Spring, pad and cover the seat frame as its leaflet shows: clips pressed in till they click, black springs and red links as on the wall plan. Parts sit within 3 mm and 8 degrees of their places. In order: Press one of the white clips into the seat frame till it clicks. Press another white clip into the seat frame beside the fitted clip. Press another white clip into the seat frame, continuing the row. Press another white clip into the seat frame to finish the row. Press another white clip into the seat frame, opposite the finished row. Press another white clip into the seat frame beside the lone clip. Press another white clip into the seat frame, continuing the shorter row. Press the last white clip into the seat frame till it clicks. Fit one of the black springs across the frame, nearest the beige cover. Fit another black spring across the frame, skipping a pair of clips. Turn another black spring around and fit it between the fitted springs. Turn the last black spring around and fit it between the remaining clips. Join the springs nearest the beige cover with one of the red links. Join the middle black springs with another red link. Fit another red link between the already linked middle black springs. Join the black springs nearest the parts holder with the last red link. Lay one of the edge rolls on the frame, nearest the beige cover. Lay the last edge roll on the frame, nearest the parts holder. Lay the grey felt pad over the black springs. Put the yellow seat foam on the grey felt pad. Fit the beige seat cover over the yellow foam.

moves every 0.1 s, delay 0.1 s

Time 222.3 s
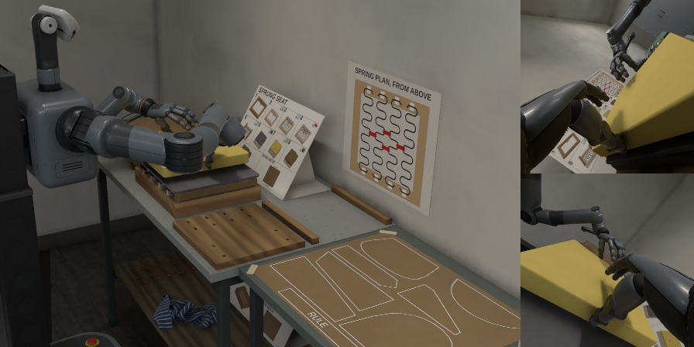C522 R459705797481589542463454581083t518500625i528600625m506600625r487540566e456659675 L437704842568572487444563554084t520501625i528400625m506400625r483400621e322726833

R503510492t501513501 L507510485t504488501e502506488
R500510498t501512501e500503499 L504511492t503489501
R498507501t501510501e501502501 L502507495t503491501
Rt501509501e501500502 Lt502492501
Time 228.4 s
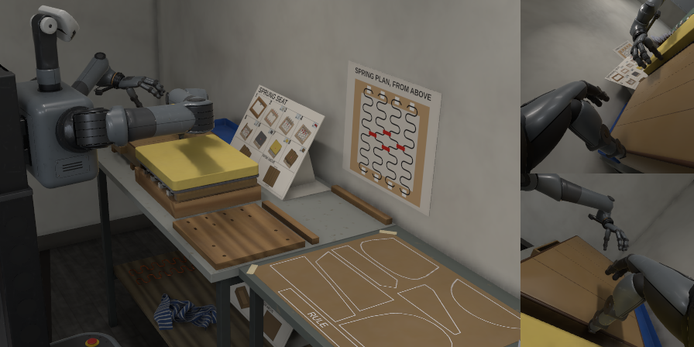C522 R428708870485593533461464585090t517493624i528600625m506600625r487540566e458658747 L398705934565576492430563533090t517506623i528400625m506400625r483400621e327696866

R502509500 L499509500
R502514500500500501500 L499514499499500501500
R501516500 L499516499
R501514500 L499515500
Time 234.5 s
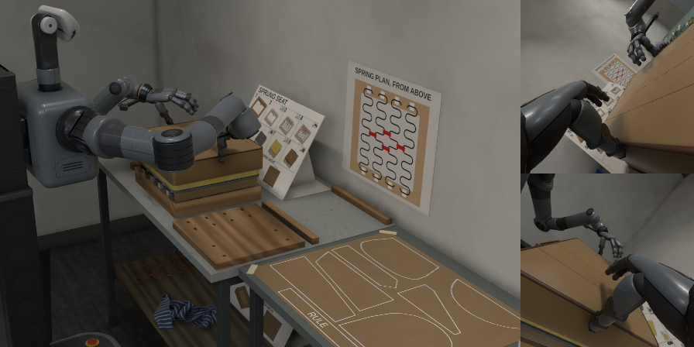C522 R468695785480588542462453580090t517493624i528600625m506600625r487540566e451655668 L437692847564576495429562535089t517506624i528400625m506400625r483400621e320722841

R498516500t502520503 L500516499
R498516500 L500516499t507485502
R499515500 L500516499
R499514501t502515502 L500515499t506487502
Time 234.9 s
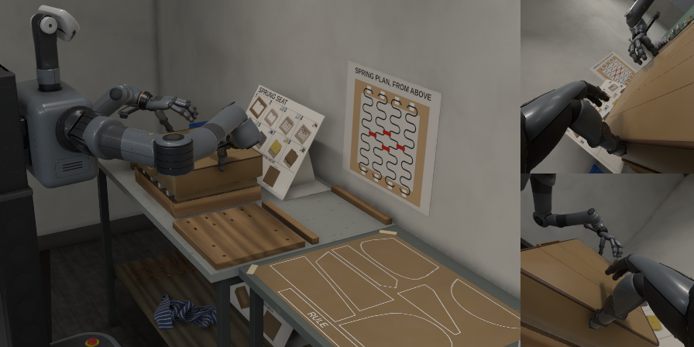C522 R469702784480588542462453579086t518497625i528600625m506600625r487540566e451658668 L436699847565576495429562535086t519503625i528400625m506400625r483400621e316723838

R498512501 L500512499t505489502
R497509501t501512501 L500510498t505490502
R497507502t501510501 L501508498t504492501
R498504502t500509501 L501504498t504493501
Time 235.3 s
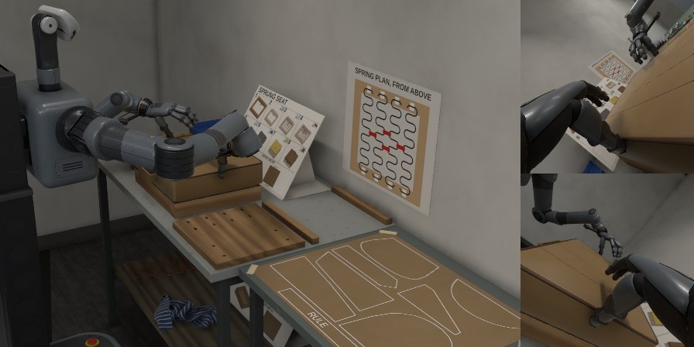C522 R469707783479588543462453579084t518500625i528600625m506600625r487540566e451660668 L436705848565576495430562534085t519501625i528400625m506400625r483400621e314723836

Rt500508501 Lt504495501
Rt500507501 Lt503497500
Rt501506501 Lt503498500
Rt501505501 Lt503498500
R499500500t501504501 L500501500t503499500
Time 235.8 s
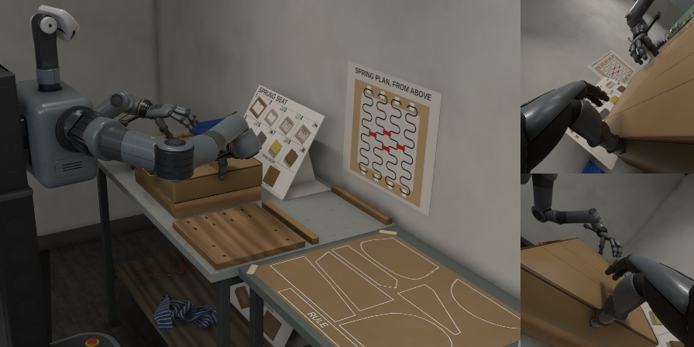C522 R469708783479588543462453579085t517499625i528600625m506600625r487540566e451661668 L436706848565576495430562534085t519502625i528400625m506400625r483400621e314724835

R500500498t500503500 L499501502t502499500
R502500496t500502500e500496498 L498501505t502500500
R503500494t501500500 L497500506t501502500
Rt500497499 L497500505t498504500
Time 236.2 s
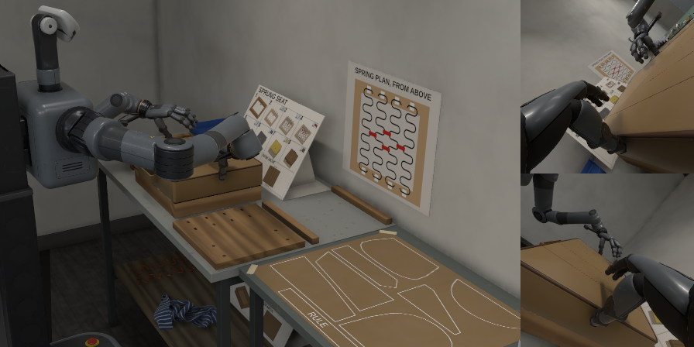C522 R470708782479588543462452579083t517501625i528600625m506600625r487540566e451660668 L435706849565576494430563534085t520502625i528400625m506400625r483400621e313724836

R501499498t500494499 L498499502t497504499
R501491497 L498491502
R502482494t499496499 L497481505
R502470489e492489491 L492470508t499500500e506493510
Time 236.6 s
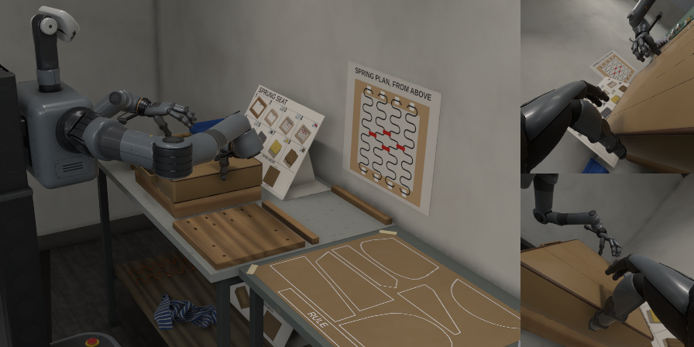C522 R470704780479588543462452579089t517494624i528600625m506600625r487540566e450657667 L434702851565576495430563533090t517506624i528400625m506400625r483400621e313723838

R501461484t500499500e488489487 L486461509
R496458478e483487483 L479458508
R493460473e480483482 L474459507
R492465474e479481483 L474464506
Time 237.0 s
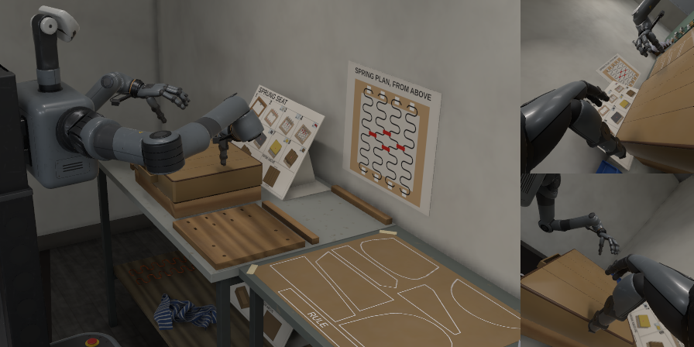C522 R470689772480588543462452579090t517493624i528600625m506600625r487540566e445653662 L427687854565576495430563533089t517506624i528400625m506400625r483400621e314720842

R492470477e480478487 L476470505
R493477482e484483491 L481477504
R494483487e488493493 L486483503
R497490492 L493490502
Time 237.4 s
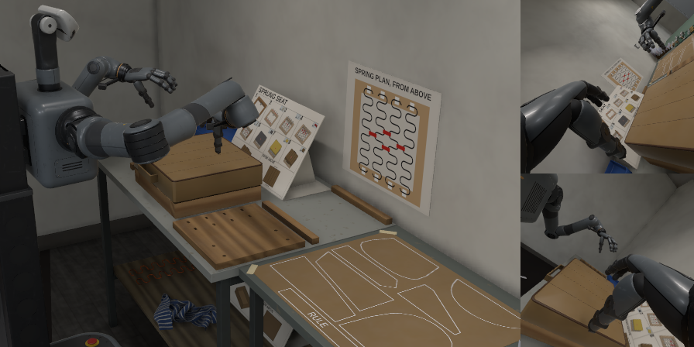C522 R467677763480588543462452579090t517493624i528600625m506600625r487540566e437644656 L417675856565576495430563534090t517506624i528400625m506400625r483400621e313717846

L498497501
R500499499
hold
L500500500
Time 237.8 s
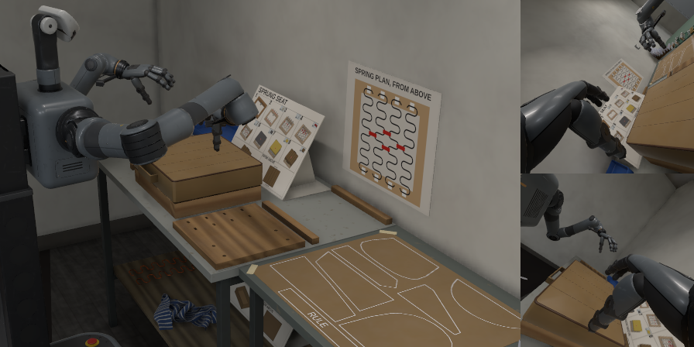C522 R467676762479588543462452579090t517494624i528600625m506600625r487540566e435644655 L416673857565576495430563533090t517506624i528400625m506400625r483400621e313716847

hold
hold
hold
hold
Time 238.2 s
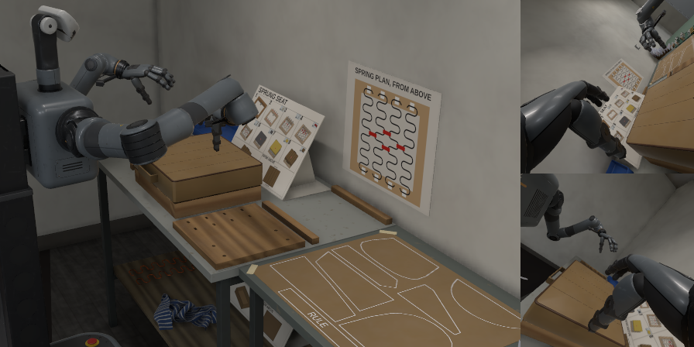C522 R466676762479588543462452579090t517494624i528600625m506600625r487540566e435644655 L416673856565576494430563533090t517506624i528400625m506400625r483400621e313716847

hold
hold
hold
hold
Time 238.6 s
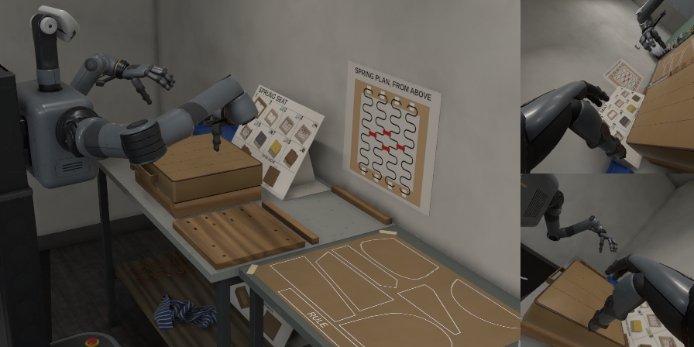C522 R466676762479588543462452579090t517494624i528600625m506600625r487540566e435644655 L416673857565576494430563533090t517506624i528400625m506400625r483400621e313716847

done
